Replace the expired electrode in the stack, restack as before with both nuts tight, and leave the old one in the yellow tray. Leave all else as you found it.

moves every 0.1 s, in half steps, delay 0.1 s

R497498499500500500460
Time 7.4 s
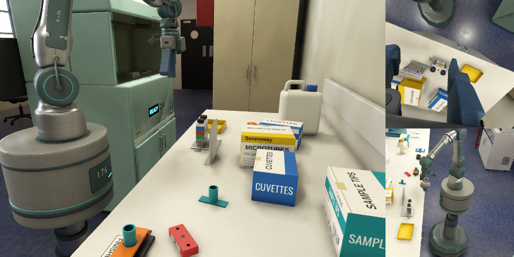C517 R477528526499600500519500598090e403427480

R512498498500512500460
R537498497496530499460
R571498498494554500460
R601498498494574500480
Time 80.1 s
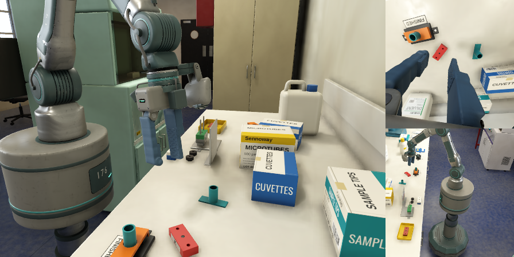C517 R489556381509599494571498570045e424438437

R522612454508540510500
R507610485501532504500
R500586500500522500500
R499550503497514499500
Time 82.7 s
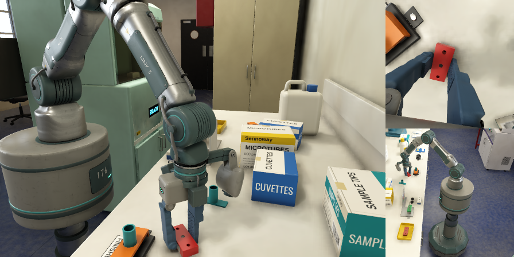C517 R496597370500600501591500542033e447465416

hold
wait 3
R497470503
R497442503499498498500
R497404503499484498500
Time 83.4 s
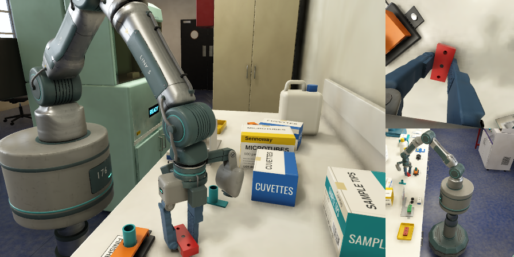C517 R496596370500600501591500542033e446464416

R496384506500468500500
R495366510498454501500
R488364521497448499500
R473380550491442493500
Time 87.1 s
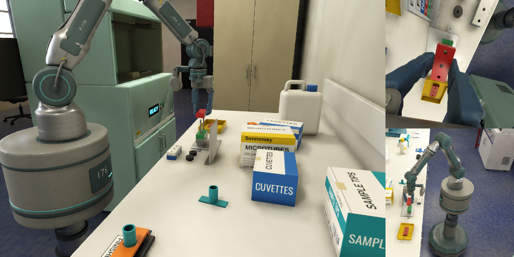C517 R504565515500600500404500528033e436440489

hold
R497498499
R497502497
R496506495500498500500
R496510495
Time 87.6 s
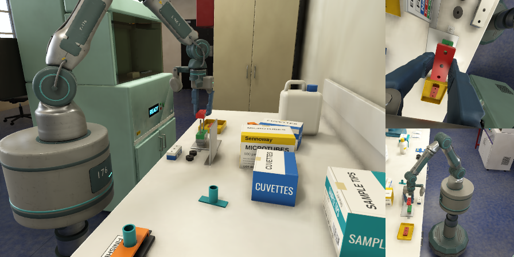C517 R504566515500600500404500528033e436440489

R497510497
R497510499
R497508499
R497510499
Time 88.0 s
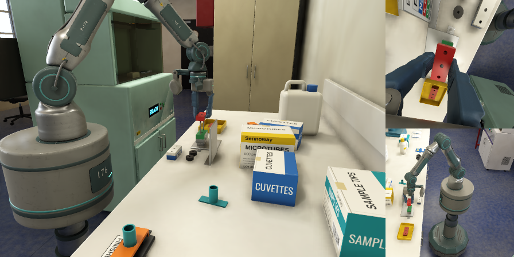C517 R504568515500600500404500527033e437441489

R497508499
R497508499
hold
R497502499
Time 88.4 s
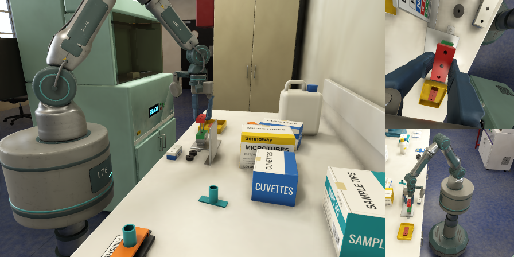C517 R504571515500600500404500527033e439442490

hold
hold
hold
R497500499
R499502498
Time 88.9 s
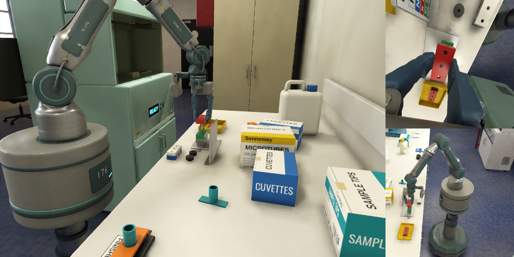C517 R504571515500600500404500527033e439442490

R497504497
hold
hold
hold
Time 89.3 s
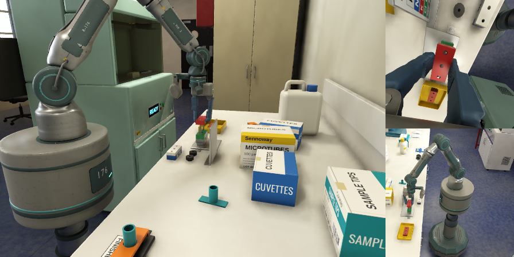C517 R504572515500600500404500527033e439442490

hold
R497516499
R497534499
R497548499
R497544499
R497532499
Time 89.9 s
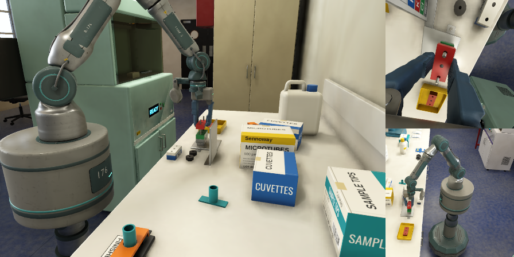C517 R504578515500600500404500527033e443445492

R497516499
R497504497
hold
hold
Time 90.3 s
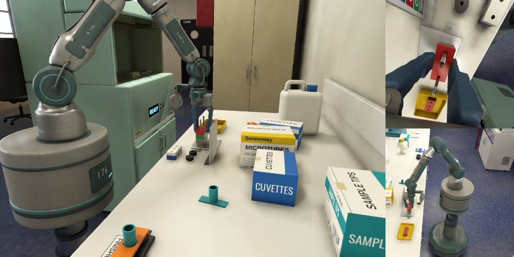C517 R504583515500600500404500527033e445447493

R497500499500500500510
hold
hold
R499498498
R497496499
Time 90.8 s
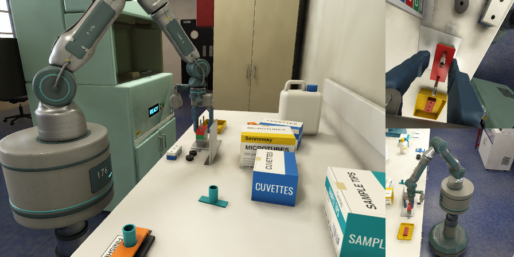C517 R504583515499600500404500527043e446447493

R494494500
R492476501
R494452500
R497426499
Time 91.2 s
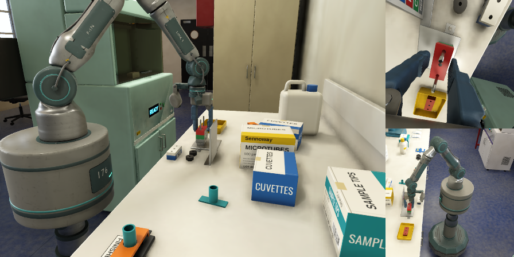C517 R503580515500600500404500527043e444446492

R497414499
R483422483
R456442454
R431466425
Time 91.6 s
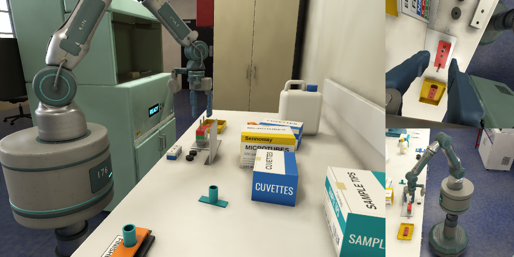C517 R501566513500600500404500527043e436439489

R416482407
R411502404
R412520406
R425548420
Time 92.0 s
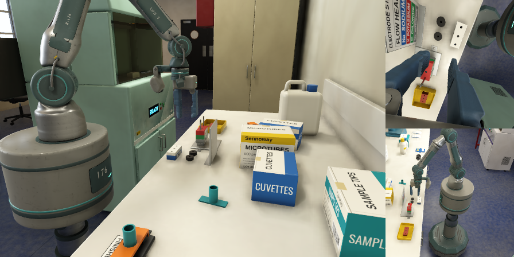C517 R485564496500600501404500527043e422432480

R448580444498502501500
R470590470
R487574488
R495542498
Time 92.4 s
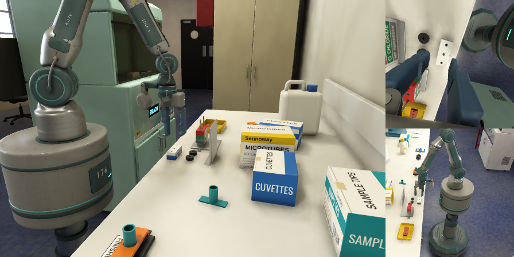C517 R476579486500600500404500528043e425433477

hold
hold
R497496499
R497498499
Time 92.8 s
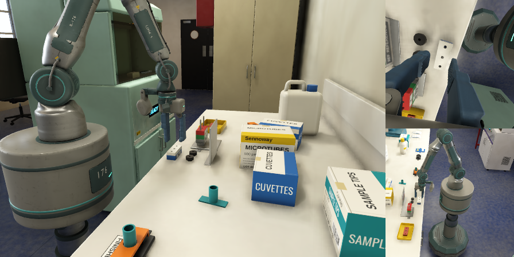C517 R476582486500600500404500528043e430435478

R497502499
R497518499
R497538499502502499500
R497556499
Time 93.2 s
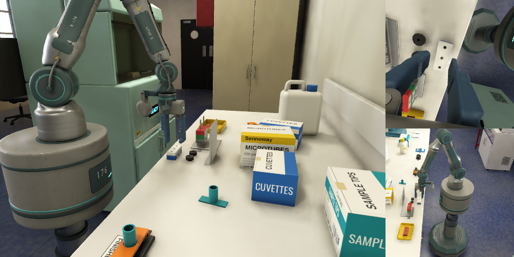C517 R476585486500600500404500528043e431436478

R499560498
R499548498
R499528498499500498481
R499510498
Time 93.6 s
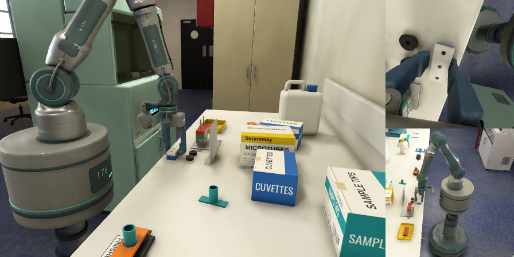C517 R476596486500600500404500529043e443443480

R499502498
R502498499
hold
hold
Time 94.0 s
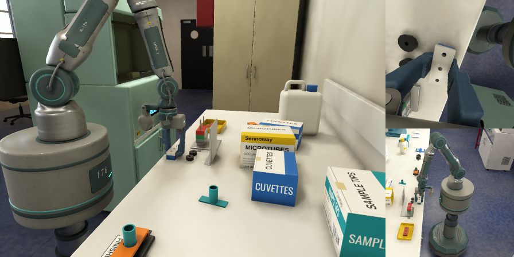C517 R476597486500600500404500529033e444443480

hold
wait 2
R497472499
R497442499
R497410499
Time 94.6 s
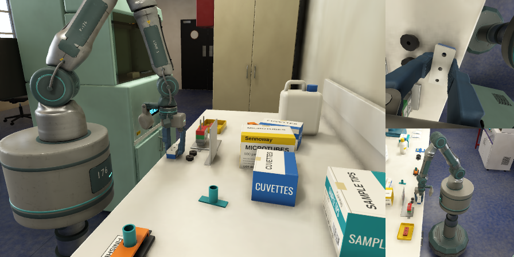C517 R477594486500600500404500528033e442442480

R497396499
R503382503
R513380512
R534398537
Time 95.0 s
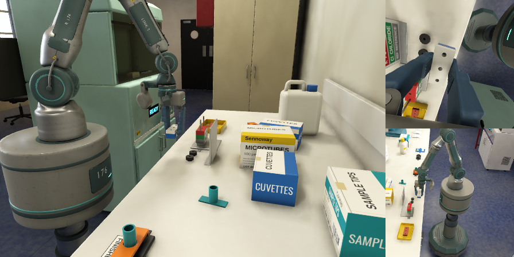C517 R477573486501600500404501529033e424432477

R555424561
R575460582501498502500
R583484591
R581504592
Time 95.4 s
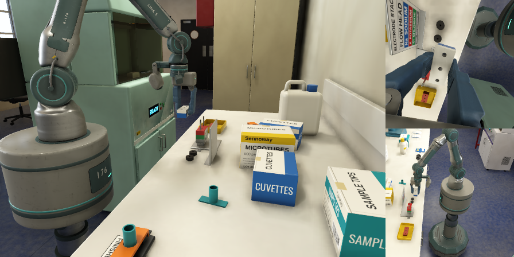C517 R489560499499600500404499528033e420431479

R575510586
R556522563
R534530537
R514524514
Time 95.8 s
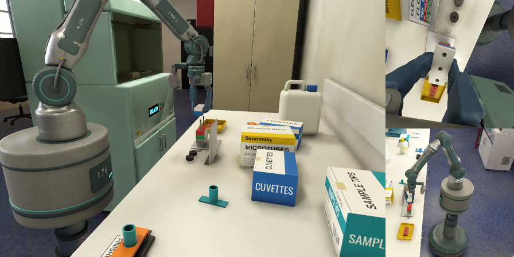C517 R503563514499600500404499528033e433438487

hold
hold
hold
hold
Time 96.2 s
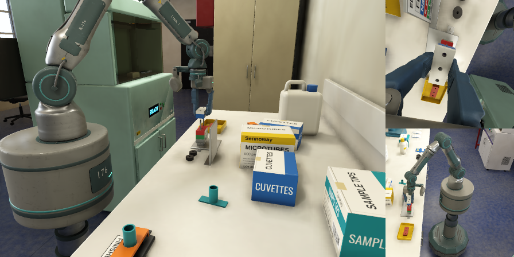C517 R504565515500600501404500528033e436440489

R497500499
R497504497499498498500
R497508497
R497508497500498500500
R497508499
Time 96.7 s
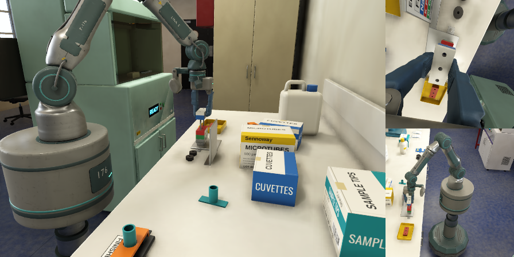C517 R504567515501600500404500527033e436440489

R497510499
R497510499
R497510499
R497508499
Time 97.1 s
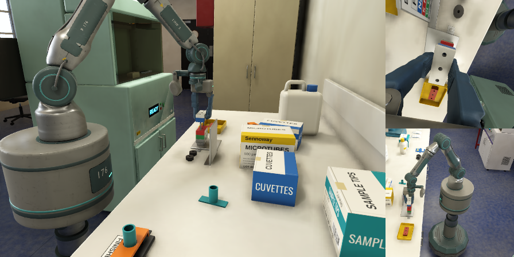C517 R504570515500600500404500527033e438441490

hold
R497500499
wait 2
R497500499
hold
R497504499
R497506499
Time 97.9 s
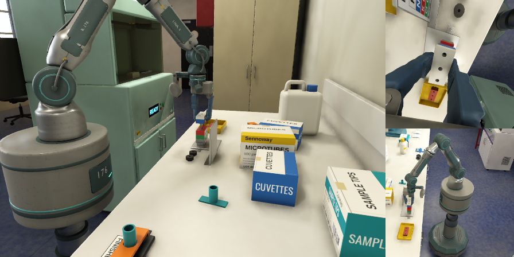C517 R504571515500600501404500527033e438441490

R497496499500500500500
hold
hold
R497498497
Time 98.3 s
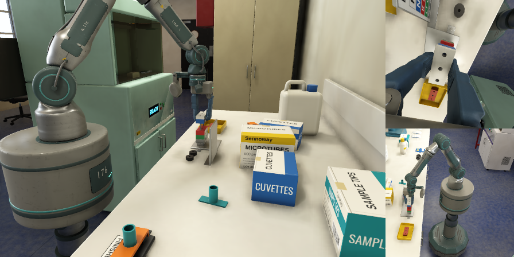C517 R504571515500600500404500527033e438441490

hold
hold
hold
R497494499
R497492499
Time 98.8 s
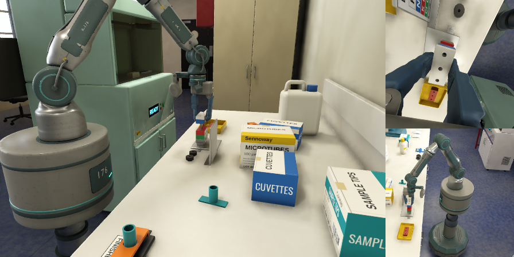C517 R504571515500600501404500527033e438441490

hold
R499496496
hold
R497500499
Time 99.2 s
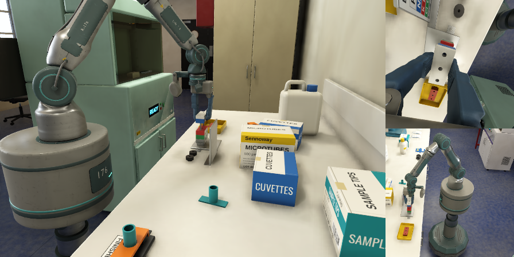C517 R504570515500600501404500527033e438441490

R497500499
R497500499
hold
R497498499
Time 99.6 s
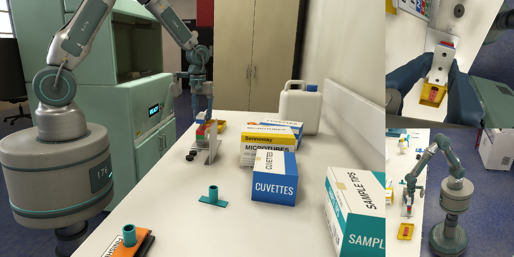C517 R504571515500600501404500527033e438441490

R497500499
R497504499
hold
hold
hold
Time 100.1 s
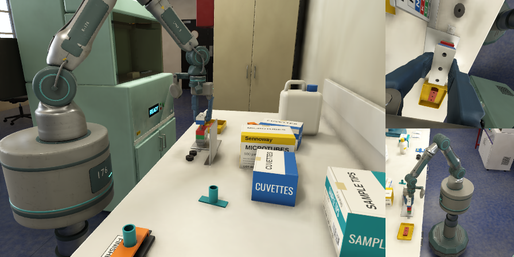C517 R504572515500600501404500527033e439442490

R497516497
R497532497
R495534498
R497520499
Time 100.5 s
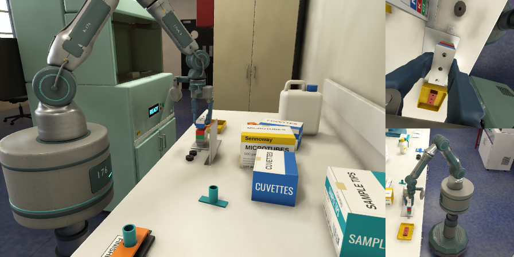C517 R504576515500600501404500526033e441443491

hold
R497500499
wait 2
R497498499500500500510
R497498499500500500509
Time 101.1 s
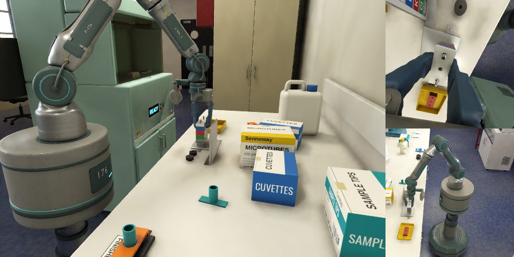C517 R504578515500600500404500527033e442444491

hold
hold
R495496498
R493492498
